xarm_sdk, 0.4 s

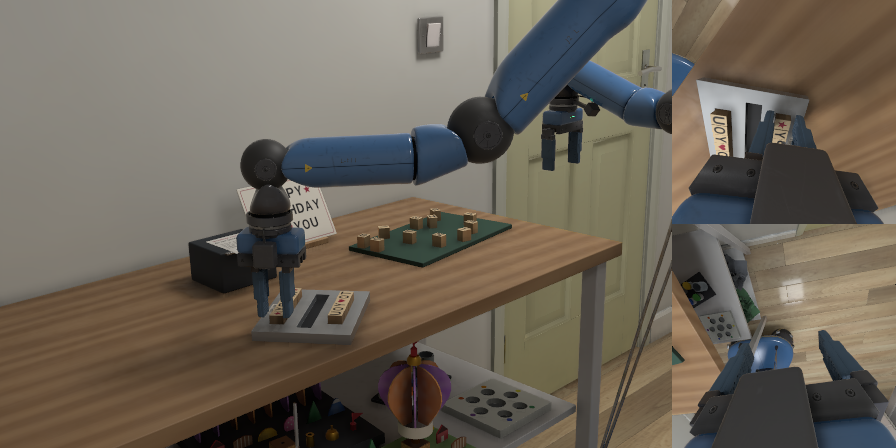R 550 -291 98, 0 0 -100, 0 -100 0, 94. L 423 662 43, 0 0 -100, 80 60 0, 28. Base. Camera -536 1363 505, 73 -63 -27, -66 -75 -4
right.set_servo_cartesian([549.5, -290.9, 97.6, 180.0, 0.0, 0.0])
right.set_gripper_position(850)
left.set_servo_cartesian([423.0, 661.6, 42.7, -180.0, -0.3, 126.9])
left.set_gripper_position(258)
base.move(0.0, 0.0, 0.0)

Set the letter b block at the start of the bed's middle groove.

right.set_servo_cartesian([549.5, -291.2, 97.6, 180.0, 0.0, 0.0])
left.set_servo_cartesian([453.9, 601.1, 71.7, -179.9, -0.1, 108.3])
base.move(0.2, -0.1, 0.0)
